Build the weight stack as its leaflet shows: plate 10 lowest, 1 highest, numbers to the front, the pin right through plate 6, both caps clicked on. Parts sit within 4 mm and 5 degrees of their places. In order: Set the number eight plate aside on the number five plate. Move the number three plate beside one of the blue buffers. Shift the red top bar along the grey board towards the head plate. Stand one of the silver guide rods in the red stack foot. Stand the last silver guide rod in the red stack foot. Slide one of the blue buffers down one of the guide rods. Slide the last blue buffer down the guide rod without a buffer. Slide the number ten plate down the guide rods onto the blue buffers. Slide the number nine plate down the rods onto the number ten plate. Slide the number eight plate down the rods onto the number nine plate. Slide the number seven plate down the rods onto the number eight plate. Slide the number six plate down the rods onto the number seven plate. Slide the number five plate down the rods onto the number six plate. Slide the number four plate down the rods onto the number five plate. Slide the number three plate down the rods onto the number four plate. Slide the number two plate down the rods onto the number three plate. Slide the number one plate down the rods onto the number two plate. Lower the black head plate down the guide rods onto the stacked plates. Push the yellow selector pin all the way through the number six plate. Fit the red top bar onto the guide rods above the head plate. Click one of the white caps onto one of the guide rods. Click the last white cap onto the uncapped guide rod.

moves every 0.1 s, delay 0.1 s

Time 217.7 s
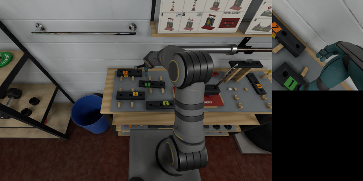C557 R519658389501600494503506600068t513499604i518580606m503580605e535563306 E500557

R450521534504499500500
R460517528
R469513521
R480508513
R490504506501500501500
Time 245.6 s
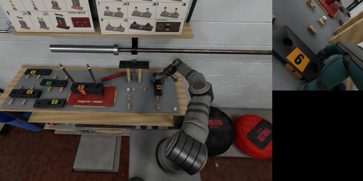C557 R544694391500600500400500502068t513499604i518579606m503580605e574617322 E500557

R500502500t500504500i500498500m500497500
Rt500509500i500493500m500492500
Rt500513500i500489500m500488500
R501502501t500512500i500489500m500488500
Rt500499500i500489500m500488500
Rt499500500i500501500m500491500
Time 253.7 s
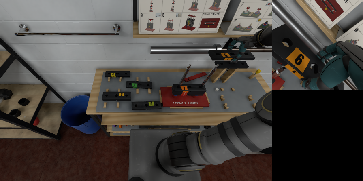C557 R616603366500600500500500600048t513509605i518569605m504571605e577559273 E500557

B500538499
B501532499
B501526499
B500520499
B500514500
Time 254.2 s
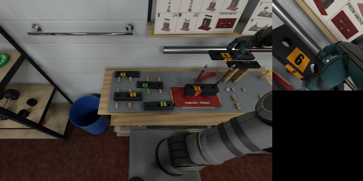C557 R616602366500600500500500600048t513509605i518569605m504571605e578558273 E500557

hold
hold
hold
hold
hold
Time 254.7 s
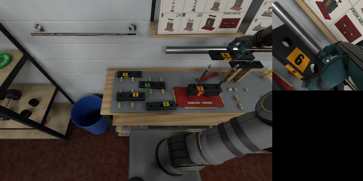C557 R616602366500600500500500600048t513509605i518569605m504571605e578558273 E500557

hold
hold
R497491498
R494488496
R492490496
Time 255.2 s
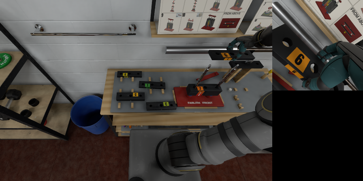C557 R616602366500600500500500600048t513509605i518569605m504571605e578558273 E500557

R492496495
R494499496
R496499497t505543485m500483495
hold
hold
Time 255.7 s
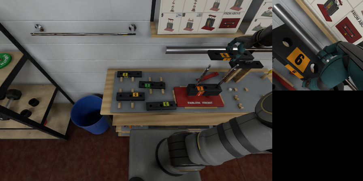C557 R614602365500600500500500600048t513509605i518569605m504571605e576557272 E500557

hold
hold
hold
R498495499
R497494498
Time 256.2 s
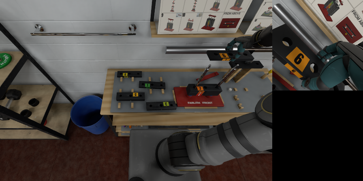C557 R614602365500600500500500600048t514509605i518569605m504570605e576557272 E500557

hold
R497494498
hold
hold
R499503495500501499500
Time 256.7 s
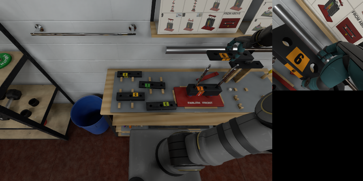C557 R613602365500600500500500600048t514509605i518569605m504570605e575557271 E500557

R500511491500501498500
R500517489
R499519491500501498500
R499519494
R499521497
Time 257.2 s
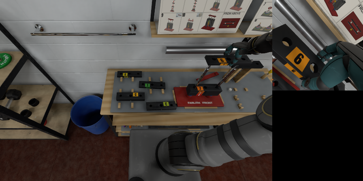C557 R614608362502600500501500600048t514509605i518569605m504570605e574556270 E500557

R499525498
R498529499t502543485m500484496
R498530499
R498526499
R499516499
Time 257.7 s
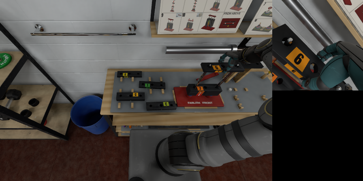C557 R614619362502600500501500600048t514509605i518569605m504571605e576557269 E500557

hold
hold
hold
hold
R498505499
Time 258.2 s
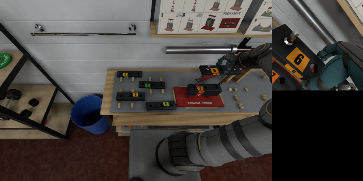C557 R614624362502600500501500600048t513509605i518569605m504571605e578558270 E500557

R498516499
R498532498501500501500
R499543499
R499552499501501501500
R499558499500501501500
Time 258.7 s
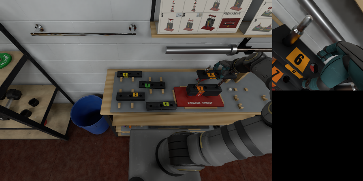C557 R614635362501600500501500600048t513509605i518569605m504571605e581560270 E500557

R498556499
R498550498
R498538499
R498528499
R498520499500501500500
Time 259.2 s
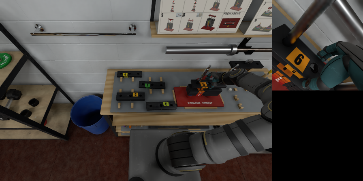C557 R614656362501600500502500600048t513509605i518569605m504571605e589568274 E500557

R498515499
R498508499
hold
hold
hold
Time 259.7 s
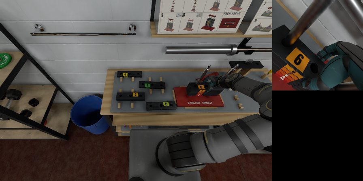C557 R614663362500600500503500600048t513509605i518569605m504571605e591571276 E500557

R499495499
hold
hold
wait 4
R499498499t502523496i499486498m500491499
Rt500499500i500499500m500499500
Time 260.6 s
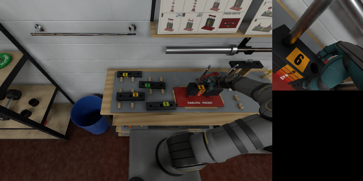C557 R614663362501600500503500600048t513509605i518569605m504571605e591571276 E500557

Ri500501500m500501500
R499497499t500499500i500502500m500502500
Rt500499500i500502500m500502500
Rt500499500i500502500m500503500
Rt500492499i500508500m500508500
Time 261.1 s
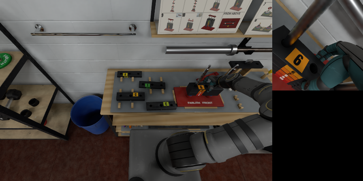C557 R614662362501600500503500600055t513505604i518572605m505573605e591571276 E500557

Rt500491499i500512499m499510500
Rt500494500i499508500m499507500
Rt500499500i499501500m499501500
Rm499498500
Rm500497500
Ri500499500
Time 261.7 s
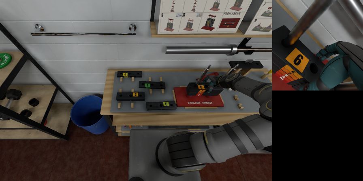C557 R614662362500600500503500600070t513499604i518580605m503581605e591571276 E500557

Rm500499500
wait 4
R500500500
hold
hold
R499500500
hold
hold
R499490499
R499482496
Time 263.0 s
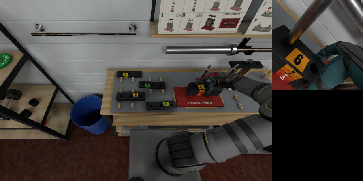C557 R614663362500600500503500600068t513499604i518580605m503580605e591571276 E500557

R499477489
R499478480
R499482470
R498487464500499500500
R495492465500497500500
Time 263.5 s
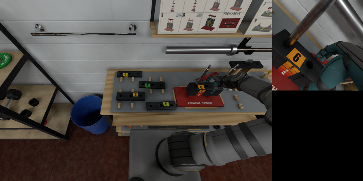C557 R614655356501600500503500600068t513499604i518580605m503580605e589567271 E500557

R490496470500494500500
R482499477500490500500
R475501482500487500500e502503477
R467503486500482501500e504506480
R461504489500479501500e505508483
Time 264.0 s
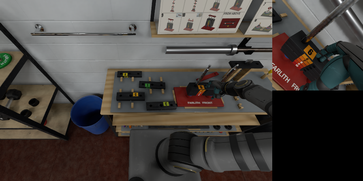C557 R609654346501600501492500600068t513499604i518580605m503580605e587565260 E500557

R458504492500476501500e506508488
R457503494500474500500e507509491
R459503496500474500500
R460503497500473500500
R461503498500474500500
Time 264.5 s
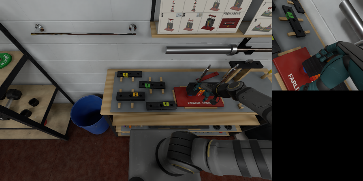C557 R593656343501600501461500592068t513499604i518580605m503580605e589567255 E500557

R462503500500473500500
R463503501500474500500
R464503501500473500500
R465502502500474501500
R466502502500473501500
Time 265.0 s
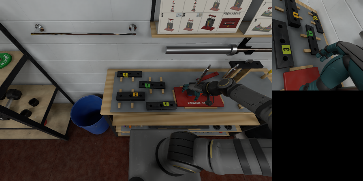C557 R578657343501600501431500572068t513499604i518580605m503580605e593571257 E500557

R466502503500474500500
R466503503500473500500
R466503504500474500500
R467502504500473500500
R468502505500474500500
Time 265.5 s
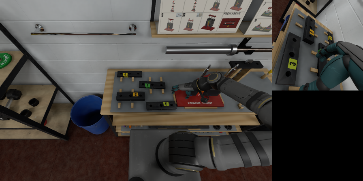C557 R566658344500600501410499543068t513499604i518580605m503580605e596576264 E500557

R468502505500474500500
R469502506500474500500
R469503506500473500500
R469503506500473500500
R469503506500473500500
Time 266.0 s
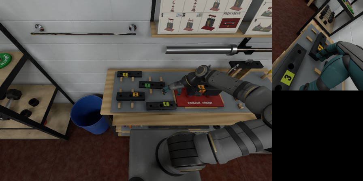C557 R554660346500600501400499509068t513499604i518580605m503580605e598580276 E500557

R468503506500474500500
R469503507500474499500
R468504507500474499500
R468504507500474499500
R468504507500474500500
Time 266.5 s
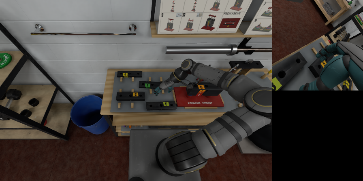C557 R542661349500600501404500473068t513499604i518580605m503580605e595584290 E500557

R469505508500473500500
R468505508500473500500
R468506508500473500500
R467506508500474500500
R467507508500474500500
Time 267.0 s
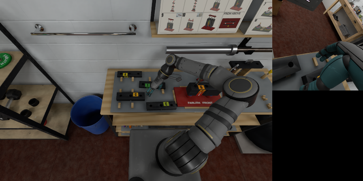C557 R529663352500600500419500441068t513499604i518580605m503580605e588590305 E500557

R467508508500474499500
R466509508500474499500
R466510508501474499500
R465511508500474500500
R464512508500473500500
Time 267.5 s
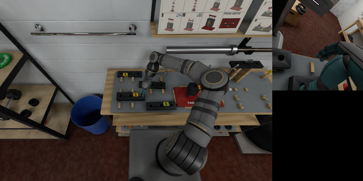C557 R517667355500600500445500416068t513499604i518580605m503580605e575596318 E500557

R462513508500473500500
R461513509501474500500
R460514509501474500500
R461515509501476500500
R462515508500478500500
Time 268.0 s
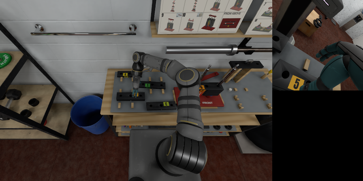C557 R502672359500600500478500402068t513499604i518580605m503580605e556603327 E500557

R466513507500482500500
R472510506501486500500
R482506504501491500500
R490503502
hold
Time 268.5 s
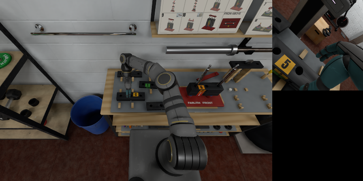C557 R491677361500600500498500400068t513499604i518580605m503580605e536611329 E500557

hold
R500499499
hold
hold
R504505498
R507512496
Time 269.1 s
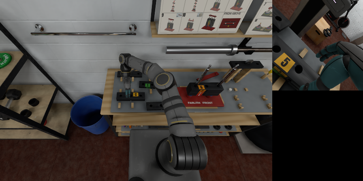C557 R490677362500600500500500400068t513499604i518580605m503580605e534611329 E500557

R509520495501500499500
R507525496
R505525497e503515500
R502523499
R501520499
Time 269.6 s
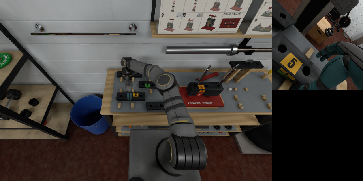C557 R493684361501600501500501400068t513499604i518580605m503580605e536614329 E500557

R501517499
R500511499
R500506499
hold
hold
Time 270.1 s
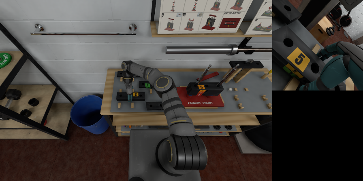C557 R493690361501600501500501400068t513499604i518580605m503580605e536618329 E500557

hold
hold
Rt500508501i500495500m500494500
Rt500513501i500489500m500489500
Rt500513500i500489500m500488500
R499499500t500510500i500489500m500488500
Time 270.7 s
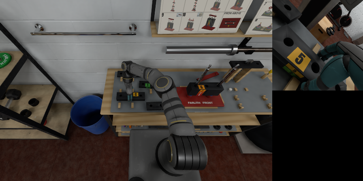C557 R493691360501600501500501400054t513507605i518573605m503573605e536618329 E500557

Rt500505500i500497500m500498500
Rt501521497i500487499m500493498
R500499500t502537491i500477496m500488497
Rt502540488i500474495m500485497
Rt502541486i500472493m500481496
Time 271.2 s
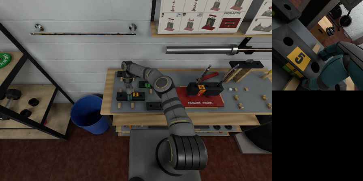C557 R493691360501600501500501400048t514510605i517570605m504572605e535618329 E500557

Ri500472493
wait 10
R501497500
Rt501540486
hold
hold
R501493499
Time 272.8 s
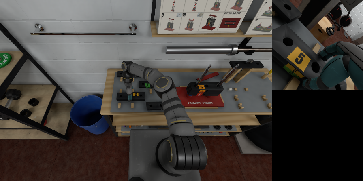C557 R493691360501600500500500400047t513510605i517569605m504572605e535618328 E500557

R501488499
R501482499
R501475499
R503468498501504500500
R507458497501508500500
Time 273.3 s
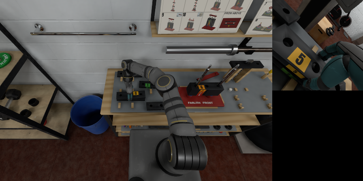C557 R493687360501600501500501400047t512510604i517568605m504572605e537616329 E500557

R512450496500514500500
R516444495500519501500
R519443495500522501500
R521443495500524501500e545468490
R521445495499525501500e543471487
